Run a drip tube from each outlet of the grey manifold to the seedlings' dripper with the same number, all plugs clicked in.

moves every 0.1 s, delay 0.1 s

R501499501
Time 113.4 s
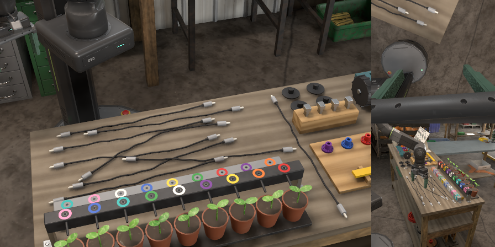C542 R380696535500600500425500433110e404589611

R506497503499500499500
R515495505498500499500
R530490510497500498500
R545485514495500496500
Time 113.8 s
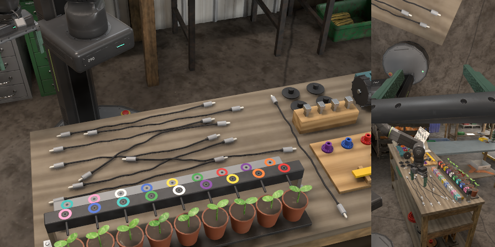C542 R386694537502600498425500433110e406587616

R553482517494500495500
R555482518494500494500
R556482517494500494500
R556481517494500494500
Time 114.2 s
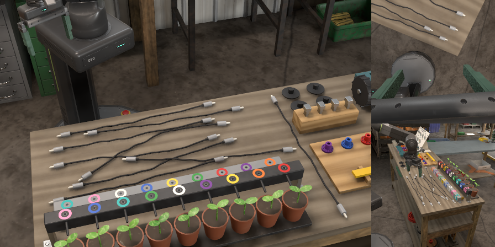C542 R409686545509599489425499434110e409584633

R556481517494500494500
R556481517494500494500
R557481517494500494500
R557481517494499494500
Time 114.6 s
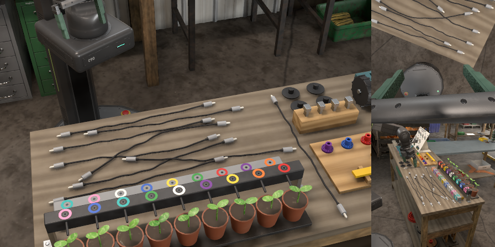C542 R430679551516597481425499434110e408583644

R556481517494499494500
R556482517494500494500
R556482516494500493500
R555481516494500493500
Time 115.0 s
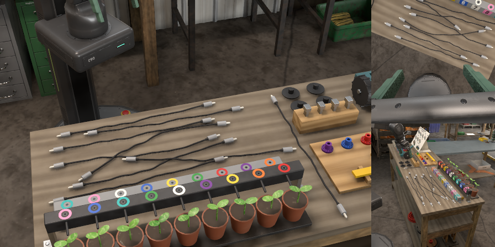C542 R457670560525593471425499434110e401584653

R547484514495500495500
R534488510496499496500
R520493505
hold
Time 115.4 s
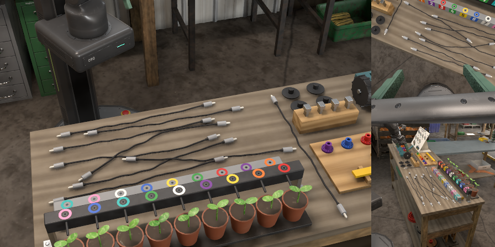C542 R472665565530589466426500433110e398584652

hold
R500500500
B503502496
B511507484
B523513469
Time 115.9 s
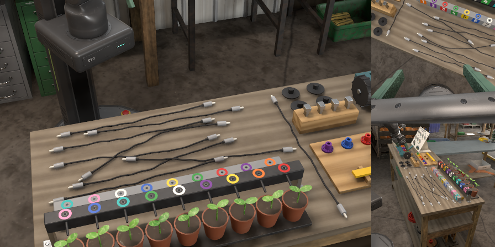C542 R472665564530589466425500433110e399584652

B534519454
B543523442
B549526434
B552527430
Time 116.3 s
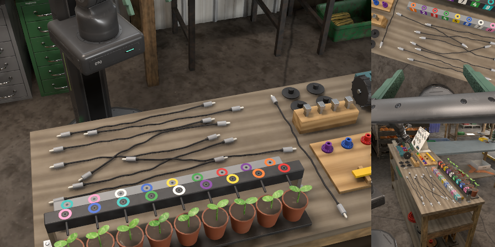C542 R474665550526589463418500443110e413584646

B553528428
B551527431
B546524438
B538520448
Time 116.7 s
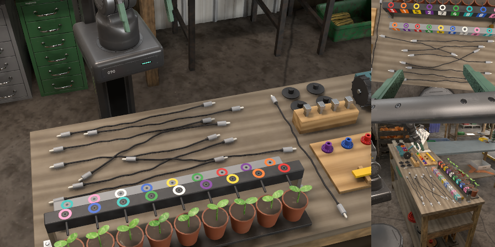C542 R474665524516589458407500464110e438584630

B529515460
B518510475
hold
hold
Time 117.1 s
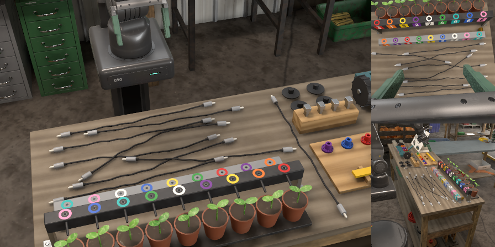C542 R472665512512589457403500474110e445584624

hold
hold
hold
hold
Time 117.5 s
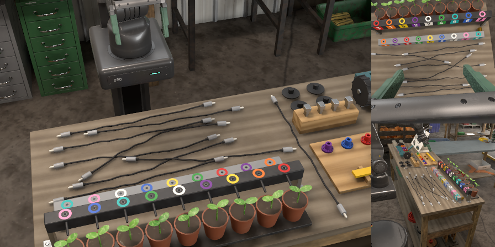C542 R471665513512589456404500474110e445584624

hold
hold
R500501500
R500505500e500505500
R500511500e500512500
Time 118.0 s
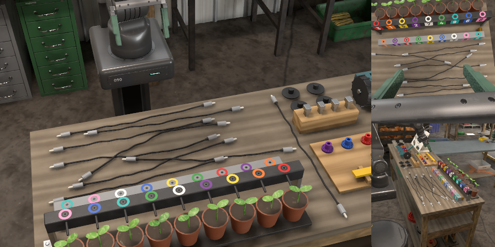C542 R471666513512589456404500474110e445585624

R500516500e500518500
R500520500e500520500
R500525500e500521499
R500527500e501521498
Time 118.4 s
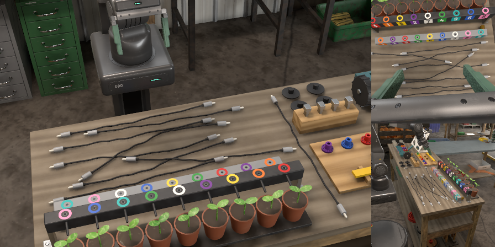C542 R471675513512589456404500474110e445593624

R500524500e500521499
R500520500e500521500
R500520500e500521500
R500519500e500521501
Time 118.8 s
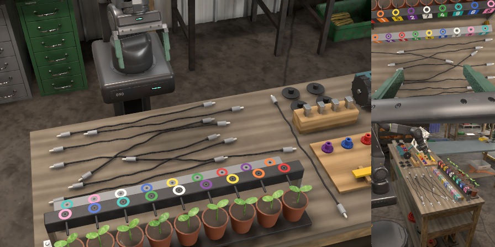C542 R471685513512589456404500474110e445602623

R500520500e500521500
R500521500e500521500
R500522500e500521500
R500520500e500521501
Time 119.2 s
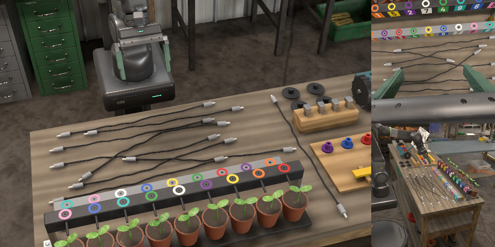C542 R471693513512589456404500474110e445609623

R500519500e500521501
R500520500e500521501
R500521500e500521500
R500520500e500521500
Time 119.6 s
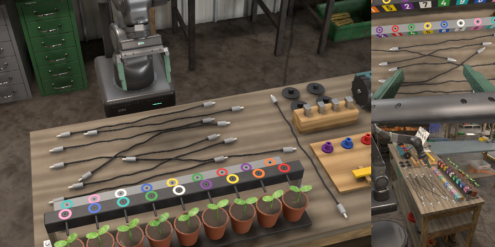C542 R471703513512589456404500474110e445620623

R500521500e500521500
R500521500e500521500
R500521500e500521500
R500519500e500521501
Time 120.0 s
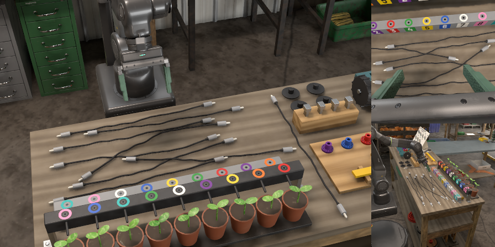C542 R471712513512589456404500474110e445629623

R500515501e499521502
R500510501e499516502
Re500508501
R500501500
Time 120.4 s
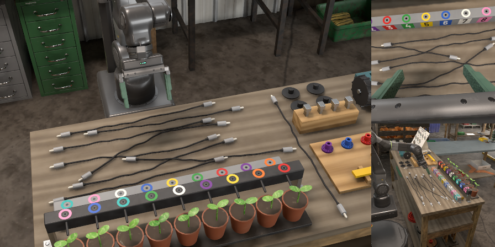C542 R471717513512589456404500474110e445636624

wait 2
R500501500
hold
R507500497499497502500
R517499493499492506460
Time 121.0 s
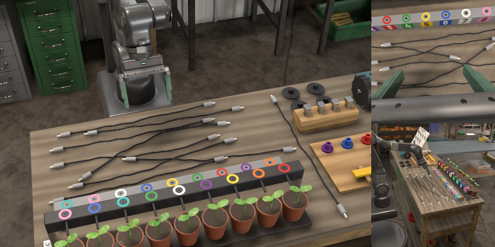C542 R472717513512589456404500473110e445636624

R533495488498485511460
R547490484496480515460
R556487483495476517500
R558486482495475518500
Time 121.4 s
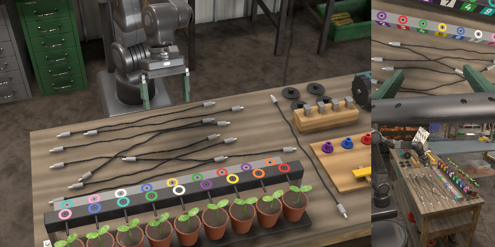C542 R491713506505589454418478448093e450635613

R558486482495475518460
R558486482495475518460
R557485482495475518460
R557485482495475518500
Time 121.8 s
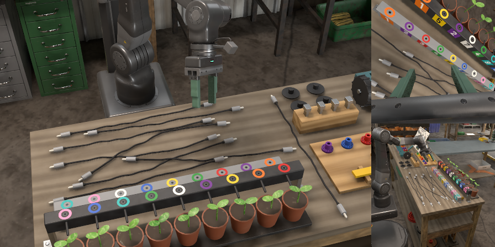C542 R513707500500586449447457427055e459636604

R557486483495475517500
R556486483495475517500
R554488482495475518500
R553491481495475518500
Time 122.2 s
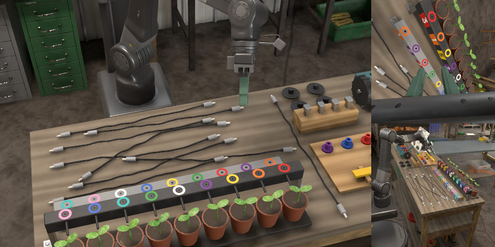C542 R538701493497582442490442419030e475640593

R551495480495475518500
R548500480495475518500
R545506479495475518500
R542511477495475518500
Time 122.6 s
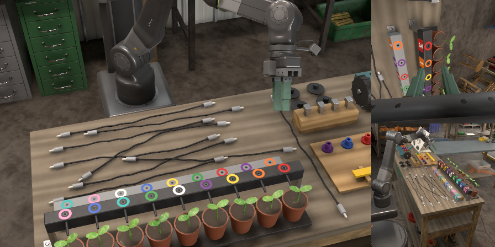C542 R563701483498576435541441430030e496650582

R539518475495475517500
R536523474495475517500
R533528473495475518500
R531534472494475518500
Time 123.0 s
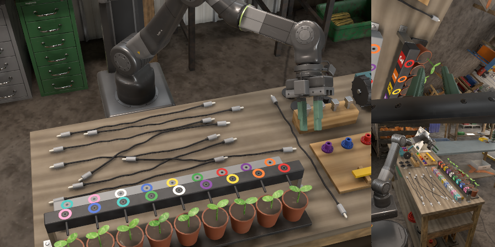C542 R578709473503572431573451452030e506659576

R528538470494475518500
R526541470495475518500
R526543469495475518500
R526543469495475517500
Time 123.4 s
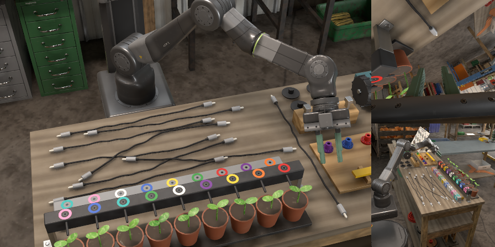C542 R592729459511568428597476492030e520677563

R521542473496477516500
R515540480496479514500
R508532488497485510500
R502522495498491506500
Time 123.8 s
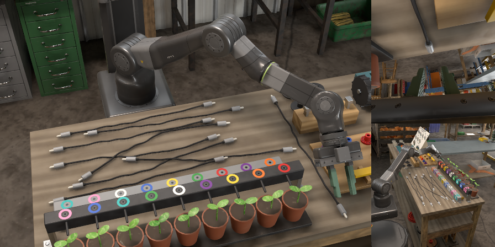C542 R600745450518567428598496520030e525689557

R499511500
hold
R499499501500500500500
hold
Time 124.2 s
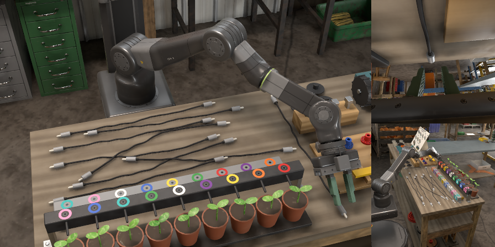C542 R600749450519567428597500526030e526692555

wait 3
R499498501
R498497501
hold
R498498501
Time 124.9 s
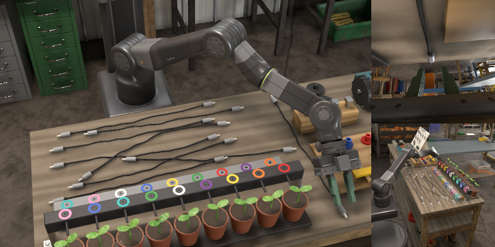C542 R600749450519567428597500526030e526691555

hold
hold
R498504501
R498510501
R498513501
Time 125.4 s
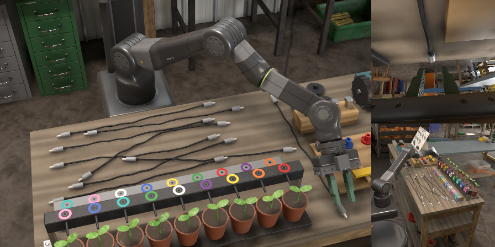C542 R600750450519567428597500526030e525691556

R498513501
R498509501499500499500
R499506501
R499502501
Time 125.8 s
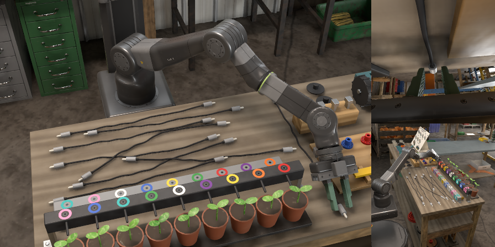C542 R599756450519567428597500526030e526692555

hold
hold
R499498500500500500470
hold
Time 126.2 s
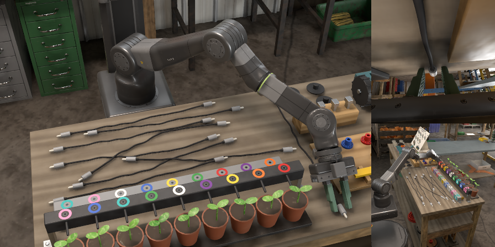C542 R599756450519567428597500526030e526693555

hold
R499499501
hold
hold
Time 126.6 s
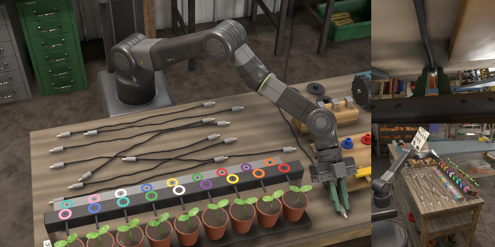C542 R599756450519567428597500526013e526693555

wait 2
R499488501501501499500
R499475501503502498500
R497455502505505496500
R495445504508508494500
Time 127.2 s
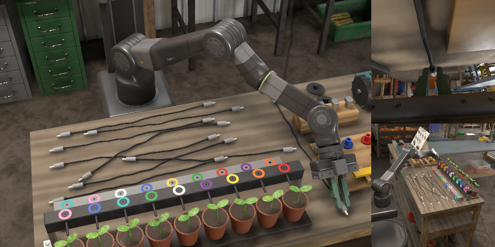C542 R599749450519568430597497523012e525690556

R487450511513513490500
R478464517517517487500
R473473520519519485500
R472476521520520485500
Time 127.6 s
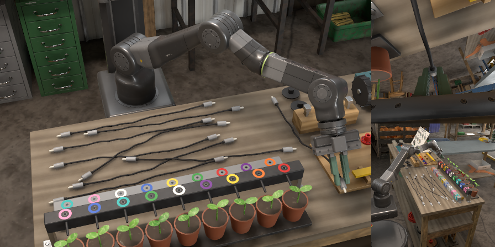C542 R593731455517579441598479500012e519681558

R472477521520520485500
R472477521519519485500
R471478519519519484500
R471480517520519484500
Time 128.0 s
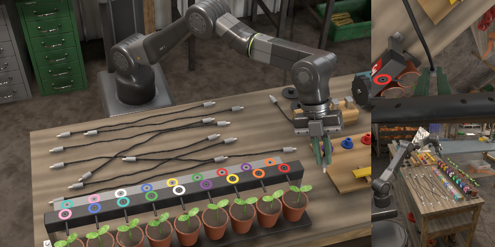C542 R583722462521588458588464469012e512673559

R471483514520519485500
R470486511520519485500
R469490506520520485500
R468492502520519485500
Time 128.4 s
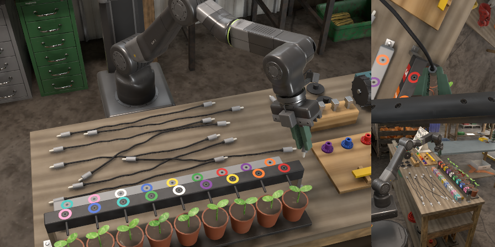C542 R569715468534592479561462431012e497662559

R468496498519519485500
R466499495519519484500
R466503491520519484500
R466507488519519485500
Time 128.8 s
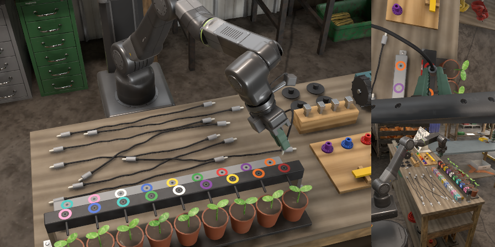C542 R555714467551586493530475408012e486659555

R471515488517517486500
R478520490515515488500
R487520493511510492500
R495515498506506496500
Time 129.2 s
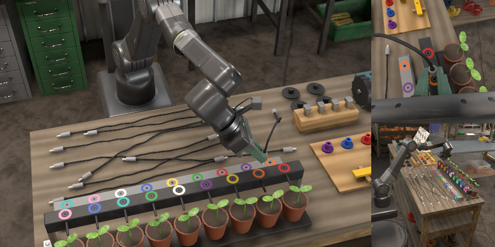C542 R544721461565576499503497400012e479660550

R499508501
hold
hold
hold
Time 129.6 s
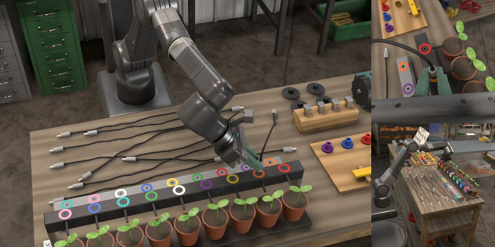C542 R544724461567574500500500400012e478660550

R499499501500500499500
hold
R499501501
R500504501501500500500
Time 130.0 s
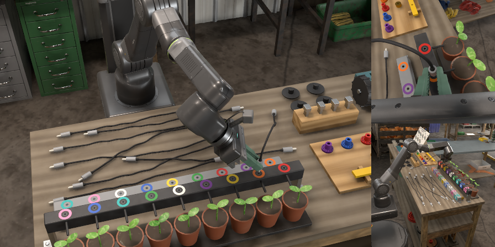C542 R543724461567574500500500400012e478660550

R500505501
R499505501
R499506501
R500508501
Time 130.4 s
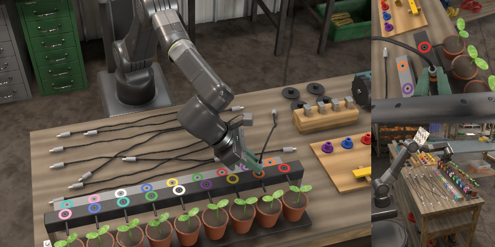C542 R543726461567574500500501400012e478661549

R500513500500500501500
R500517500500500502500
R500519500
R500522500501500503500
